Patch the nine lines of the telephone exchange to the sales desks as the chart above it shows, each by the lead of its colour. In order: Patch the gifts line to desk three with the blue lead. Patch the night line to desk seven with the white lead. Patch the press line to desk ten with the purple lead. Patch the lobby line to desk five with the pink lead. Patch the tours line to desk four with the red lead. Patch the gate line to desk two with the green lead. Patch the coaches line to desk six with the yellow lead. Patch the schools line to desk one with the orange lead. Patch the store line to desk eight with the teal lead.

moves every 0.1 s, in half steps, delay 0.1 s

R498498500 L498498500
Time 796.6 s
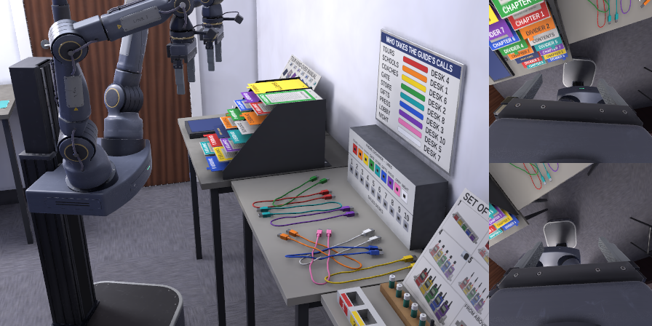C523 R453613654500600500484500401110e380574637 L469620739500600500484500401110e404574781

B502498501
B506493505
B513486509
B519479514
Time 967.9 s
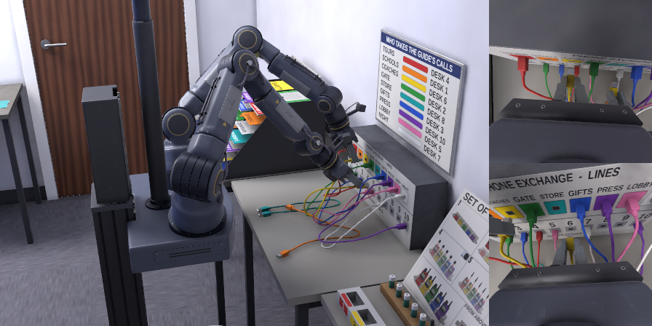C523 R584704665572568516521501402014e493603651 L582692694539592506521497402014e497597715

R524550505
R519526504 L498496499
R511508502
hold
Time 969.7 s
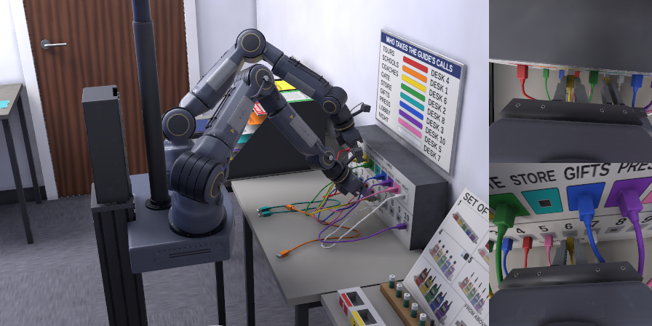C523 R593712667572567516521501402014e501612653 L587692695539592507522498402014e500599714

hold
R509498502 L508500500
R517498502 L517498502500500498500
R523498503501500498500 L524498505
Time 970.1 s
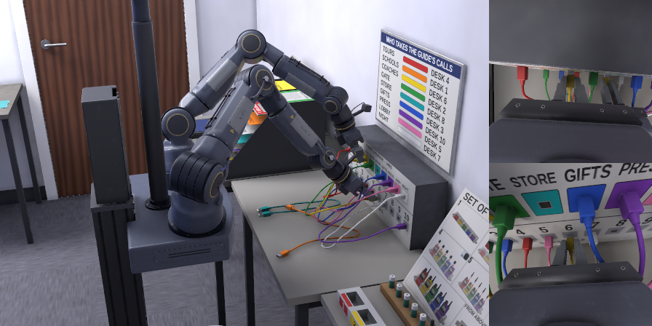C523 R594712667572567516521501402014e502612653 L588692695539592507522498402014e501600714

R524498505501500496500 L524498505501500496500
L522500505
hold
hold
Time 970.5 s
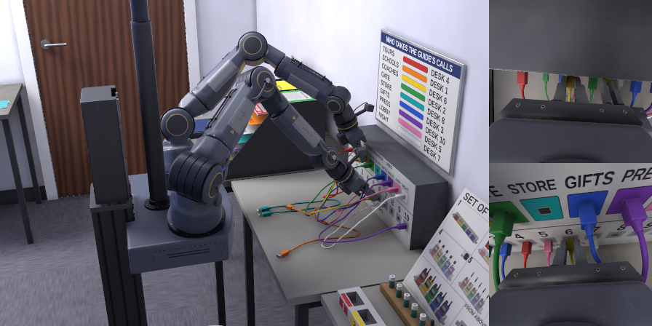C523 R595712667572567516521500402014e503613653 L589692696539592507522498402014e502601714

R504498501 L506498501
R498496499 L498498499
R497496497
R498496499501500498514 L498498499501500498514
hold
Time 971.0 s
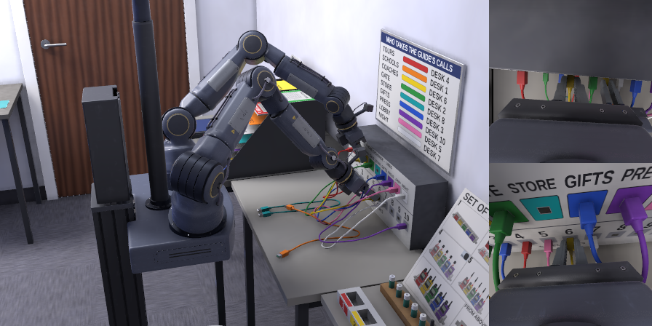C523 R595712667573566517522501402014e502613653 L589692696540591507522498402014e501600714

hold
hold
hold
hold
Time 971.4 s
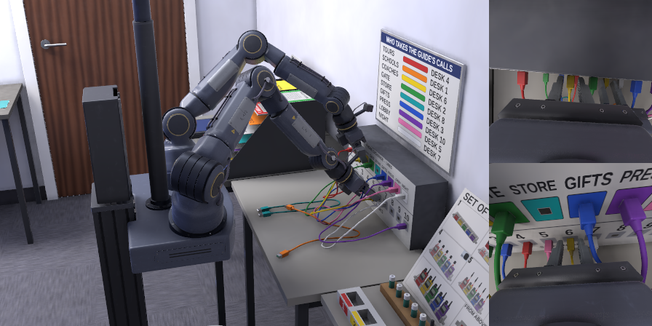C523 R595712667574566517521501402028e502613654 L589692696540591508522499402028e501600714

hold
hold
R488490494
R476480493
R458460489
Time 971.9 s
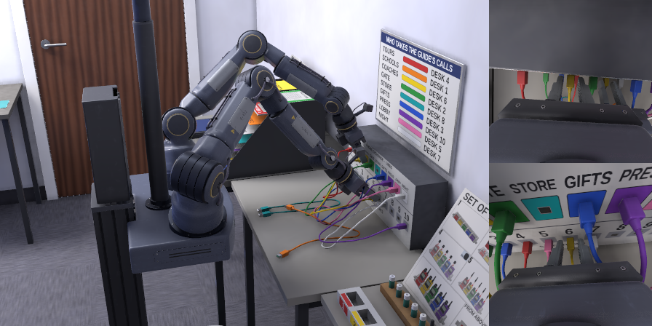C523 R594711667573566517521501402028e500611653 L589692696540591508522499402028e501600714

R442444487
R428434484
R422428481500498502500
R421426479499490506500
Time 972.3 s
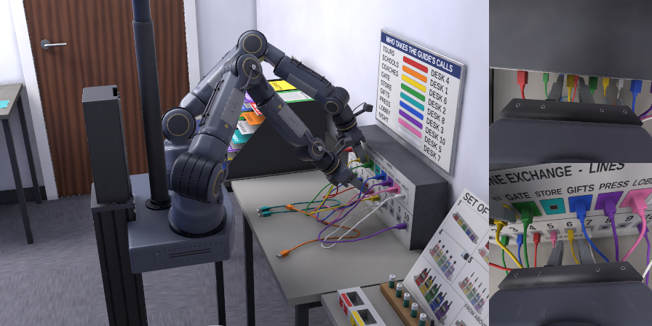C523 R581699664573566517522501402028e486597649 L589692696540591508522499402028e501600714

R423430479496480511500
R438456480492464518500
R457482481489450525500 L497496497
R471498480486446526500 L495488497
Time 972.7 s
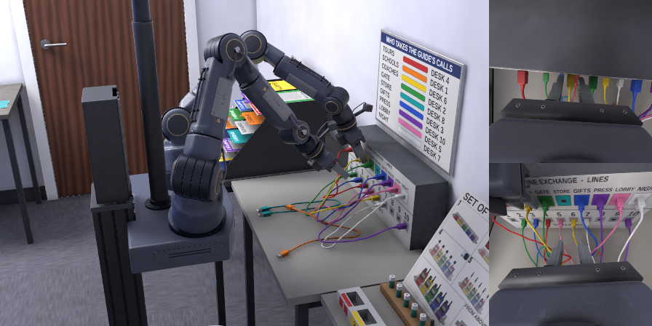C523 R567688660562574528540501408028e489580623 L589692696540591508522498402028e501600714

R473502480485446524500 L489478496
R469504481482444521500 L476462495500492500500
R470504478482442519500 L464452496500480498500
R470506476481442517500 L462466495501462498500
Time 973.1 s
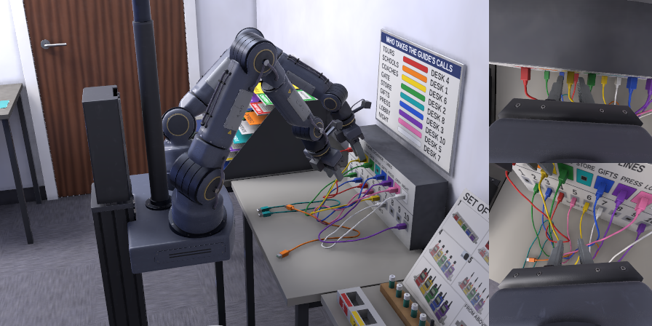C523 R561689656535586537572500431028e505581594 L586686695540591509526498403028e496594712

R469508474481440515500 L463490498501446498500e492478457
R471512474478440511500e534526461 L465506498501438498500e503488452
R471516474478440509500e528522481 L463508498501438498500
R469518474481440506500e526520490 L461506499504438499500
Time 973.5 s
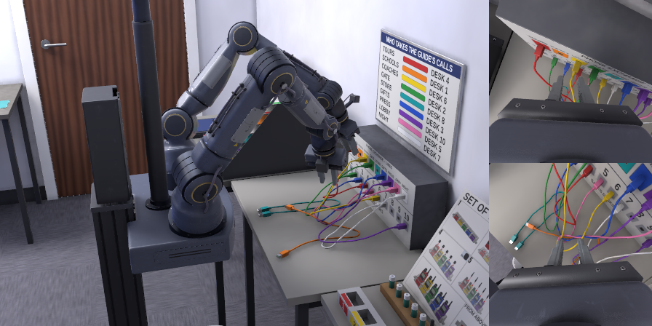C523 R555691651511594533595500468028e512586584 L578685694535590525560498420028e495590703

R471516472482440502500e522518491 L460506497504438499500
R471516472484440500500 L460506497504438499500
R473516473485440499500 L460508497504438499500
R473516473487440499500 L460506495502438500500
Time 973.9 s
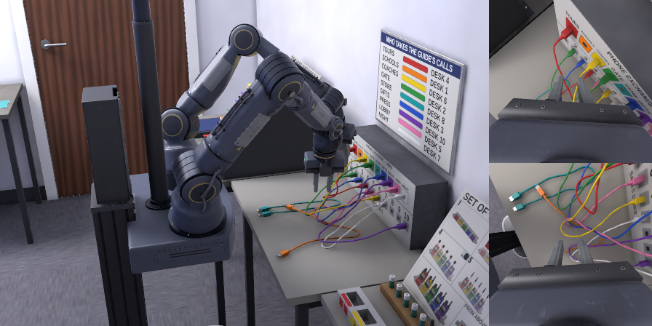C523 R549695645497597522599501512028e516589581 L570686694521589540590499456028e497591693

R473516473491438496500 L458508495502438500500
R473516473493436497500 L458512495504438499500
R473516473496436499500 L457518492504438501500
R475516473500438498500 L459522491502438501500
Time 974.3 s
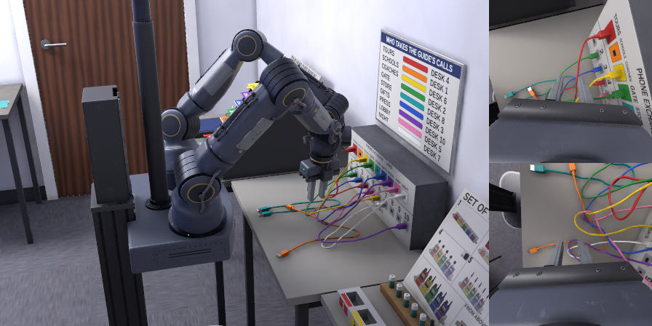C523 R544698639490599513584501555028e518592579 L562689693501588548600499499028e500594686

R473516473502438500500 L459524491502438501500
R471516474503438503500 L459524493502442501500
R471516474503438505500 L463522492502448501500e520522497
R471516474504436509500 L474516494502462501500
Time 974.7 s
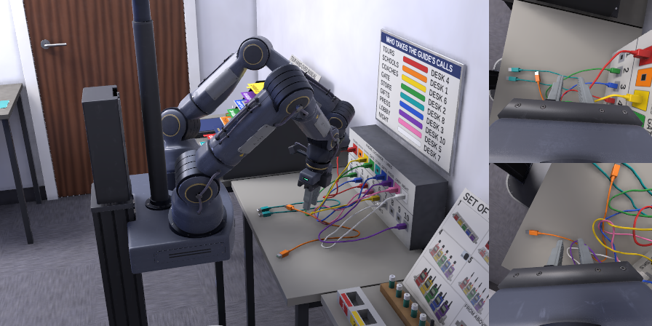C523 R538702634484598509550500586028e521595574 L553694691479587545591500542028e504598683

R472514476505438511500 L483508496500478500500
R471512474503440512500 L490502500500490500500
R471508474501440514500 L494500501500496500500
R473506473500440516500
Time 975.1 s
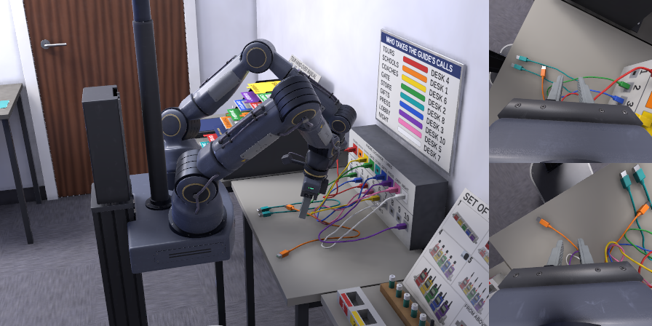C523 R532705628474596501507500600028e525600571 L551696690473587542583500555028e505599683

R475506473498440517500
R472508469494440518500e528536504
R472508469492440518500
R477506471492444518500
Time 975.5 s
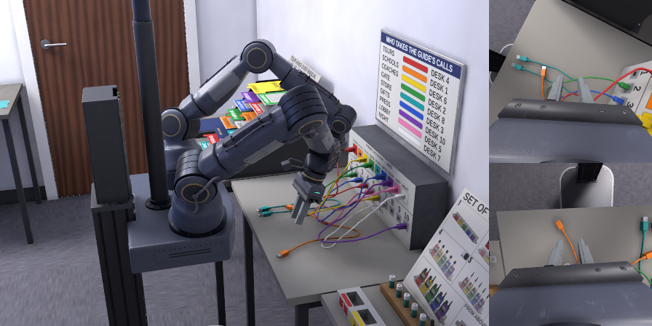C523 R527707622464592485463501593028e530607571 L551696690472587542583500556028e505599683

R480504476491452514500
R484504483492464510500
R489502488496476507500
hold
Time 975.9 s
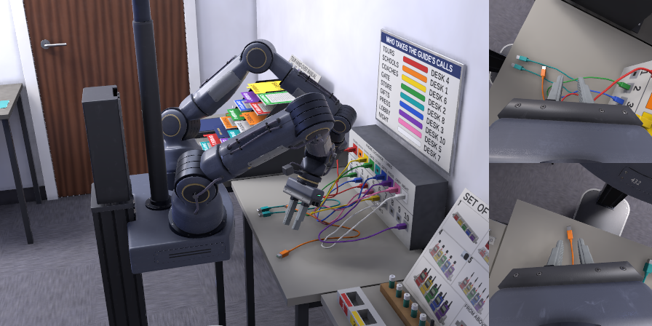C523 R524708617463587468436500576028e533610575 L551696690473587542583500555028e505599683

R497498497498498500500
hold
hold
hold
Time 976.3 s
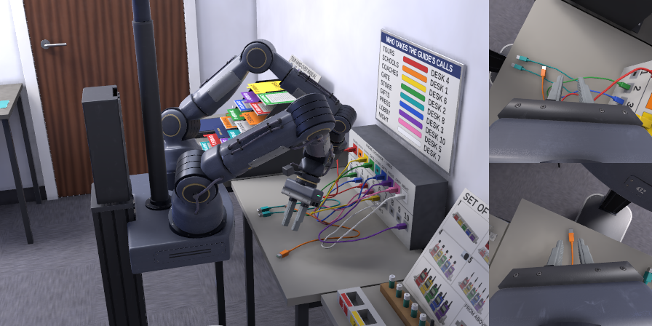C523 R523708616463587467434500575028e533610575 L551696690472587542583500555028e505599683

hold
R499500502
R497500503
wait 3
R496508499
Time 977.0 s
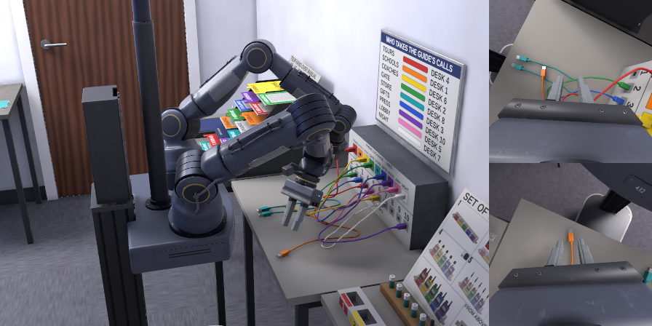C523 R523708617463587467434500575028e533610575 L551696690472587542583500555028e505599683

R493522497
R490542492
R485558489
R483564490
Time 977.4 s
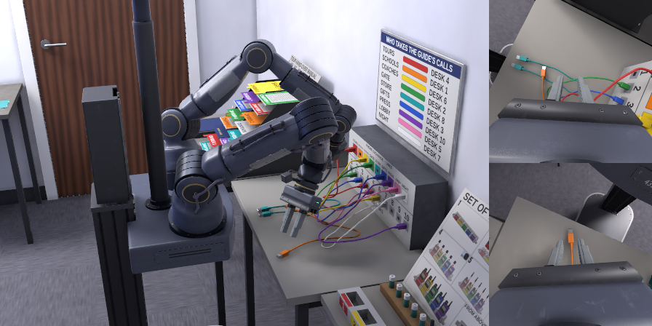C523 R521717615462586467434500575028e536615576 L551696690473587542583500555028e505599683

R485562489
R488544493
R491528496
R495512497
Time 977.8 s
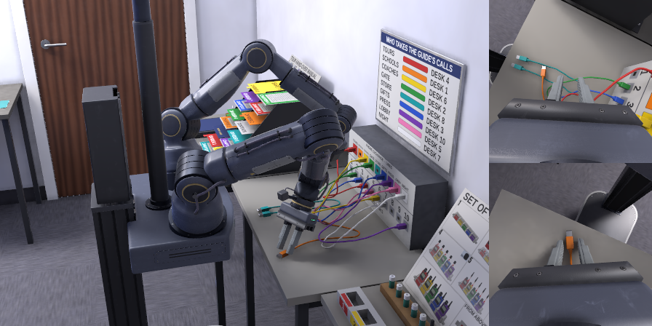C523 R519727613462586467434500575028e539621578 L551696690473587542583500555028e505599683

hold
hold
R498498500500502500472
hold
hold
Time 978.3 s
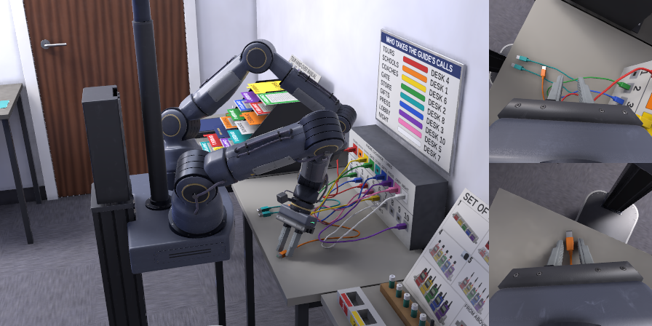C523 R519727613462586467434500575028e539621578 L551696690472587542583500555028e505599683

hold
hold
hold
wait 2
R501486504
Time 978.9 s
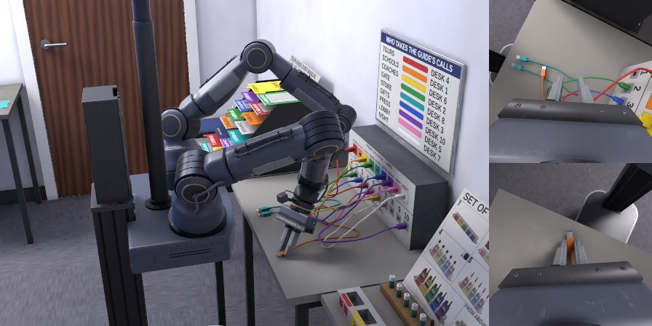C523 R519727613462586467434500575014e539621578 L551696690472587542583500555028e505599683

R506470507 L498500499
R511446512 L488504494
R511426514500504500500 L476512487
R505428511500522500500 L457526475
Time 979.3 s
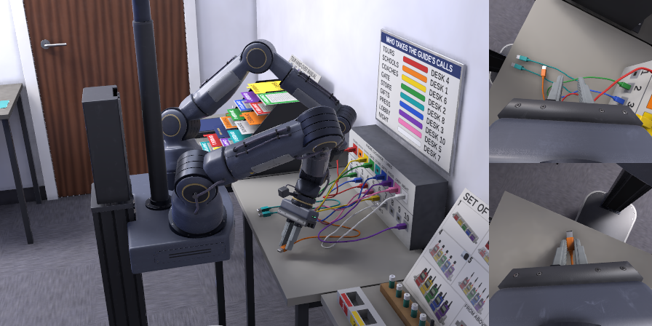C523 R521719615462587467435500576014e536614576 L549697689472587542583500555028e504599682

R497444507500544500500 L442538464
R490462500500558500500 L432544456
R485474499500562500500 L435542458
R485482499500558500500 L450530471
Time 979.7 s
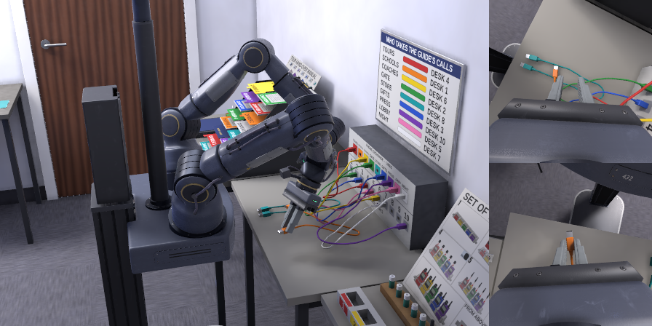C523 R520709616454587481462500593014e529607568 L537705681473586542583500555028e503598677

R487484499500552500500 L467518483
R492488500500538500500 L484508492
R494492499500524500500 L493502497
R496496501
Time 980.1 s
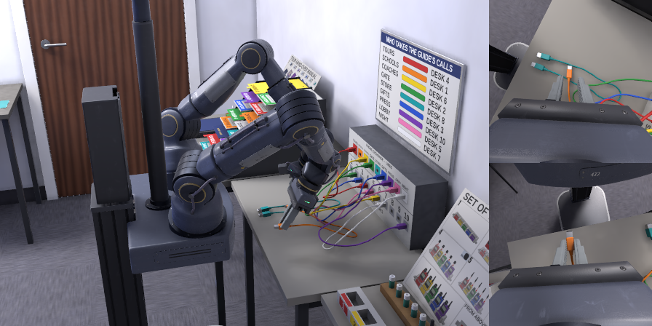C523 R518706616451587497494500600014e524604563 L532708678473587542583500555028e502598675

R496498501500504500500
R499498502
hold
hold
hold
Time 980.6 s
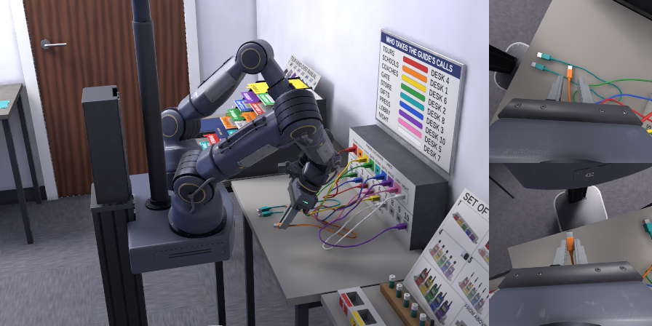C523 R518706616450587499498500600014e524603562 L532709678472587542583500555028e502598675

hold
L499500502
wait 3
L495508505505500503500
L492522508510500506500e520528489
L489546513514498509500
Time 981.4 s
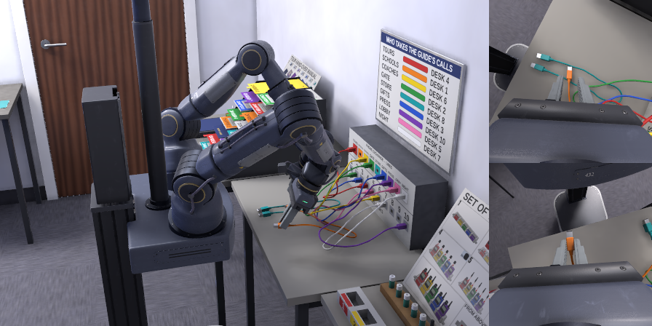C523 R518706616450587499498500600014e524603562 L531711679471584545583500555028e504600674

L486562518515498511500e535558463
L486562518510500508500e527552457
L489552513e516536472
L490536511e508522484
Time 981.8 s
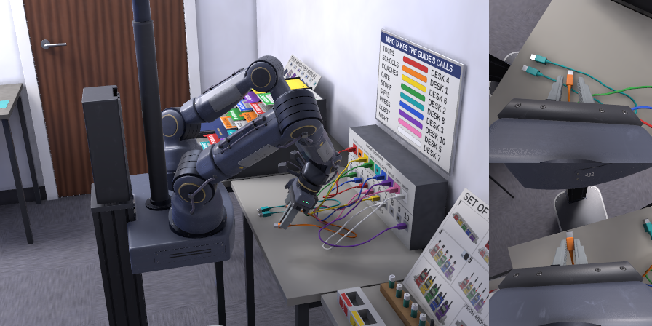C523 R518706615450587499498500600014e524603562 L529723682466579551583500556028e509610667

L492522508e505516486
L497508503
L499502502
hold
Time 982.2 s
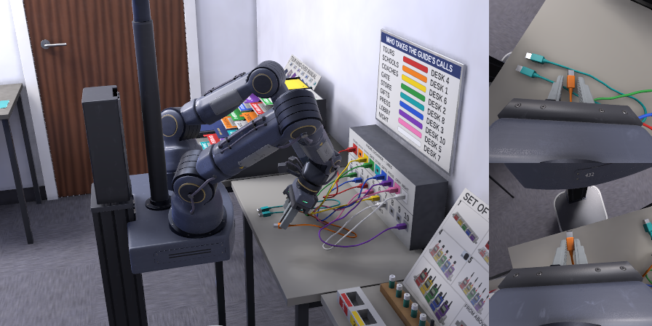C523 R518706616450587499498500600014e524603562 L528726683466579550583500556028e510612665

L498500500500500500472
hold
hold
hold
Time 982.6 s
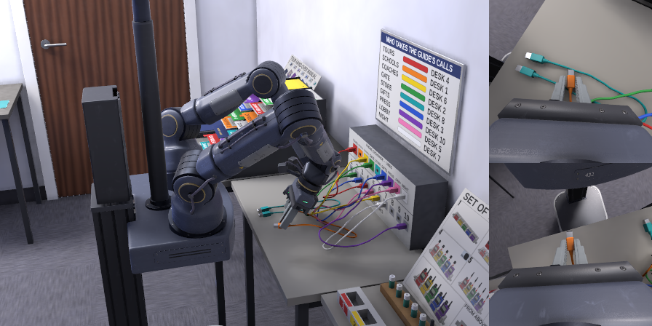C523 R518706616450587499498500600014e524603562 L528726683466579551583500556014e510612665

hold
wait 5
R496496509500508500500 L499486502
R494494518500516500500 L499470502
R491488533500530500500 L497444507497506497500
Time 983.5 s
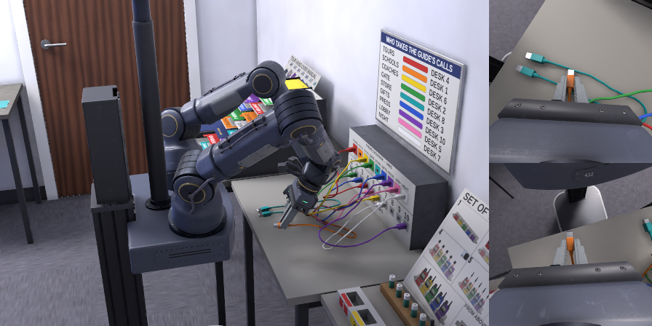C523 R518705617450587501502500600014e523603562 L528725683466579550583500556014e509610666

R489484548500544500500 L495426515495516495500
R487482560500556500500 L493430539488534494500
R487480567500562500500 L493446557482550494500
R489478566502564500500 L493466565480558494500
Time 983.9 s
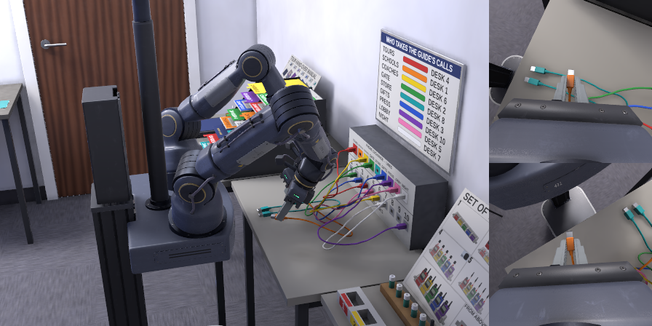C523 R516702627453587517535500594014e520599563 L528711688478584550591500540014e498594673

R491480568502566500500 L495478567480560494500
R499482566500564500500 L500488562481560496500e460460577
R505482565500564500500 L505492558484562500500e467470578
R510482561500562500500 L514496552490562500500
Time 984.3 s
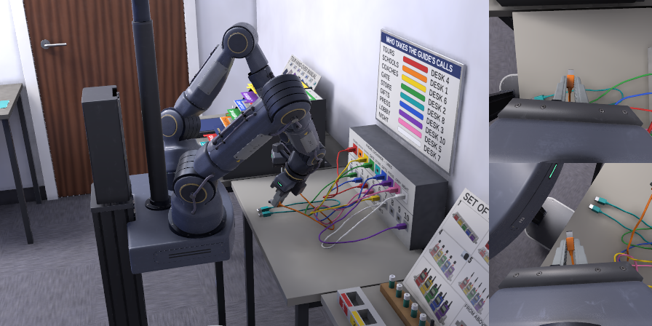C523 R516698641466587537574500567014e516593566 L528707702501591542600500497014e489585689

R514484560502562500500 L525498546496562501500
R520486561502564500500 L536500539500562500500
R522486559500562500500 L545504533503562497500
R524484558500562500500 L552506529507562494500
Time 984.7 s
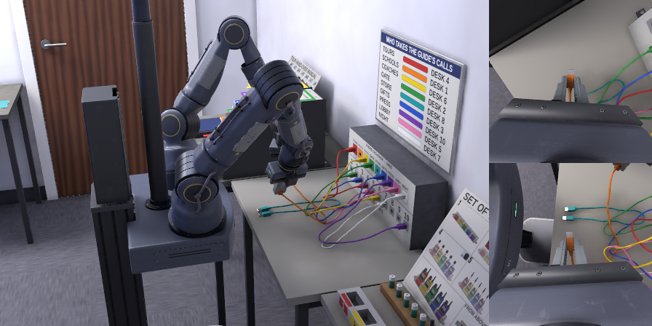C523 R519695654487586548596500526014e512587576 L534707711519592535588500452014e488584697

R523486554500562498500 L555506524508560492500
R526486549500560498500 L554506522508558492500e520514497
R531488544500556500500 L550506519506554492500e517514521
R535490537500550500500 L549508517506548490500e511520565
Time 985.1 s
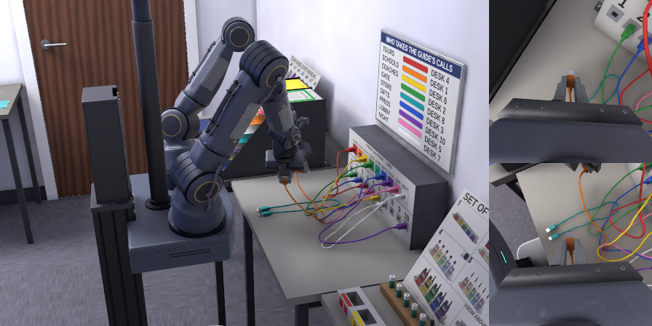C523 R525693665509587549598500483014e502579594 L546709716537589527559500419014e491586698

R538492530500544500500 L553508514507540486500e505528601
R539492528500542498500 L557504513508536480500e501534609
R547492526498546500500 L564502510507532476500
R562490527498556500500 L578504508507530470500
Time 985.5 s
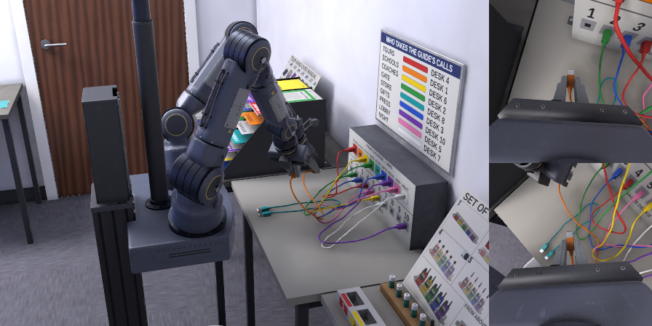C523 R534691672524587544587500451014e493577610 L557711719552583519533500406014e492593718

R574490528498562500500 L582502510506520472500e510562588
R579490529498562499500 L570498510
R576490527500562498500 L558496509501502494500
R569490521500556498500 L542496505501502498500
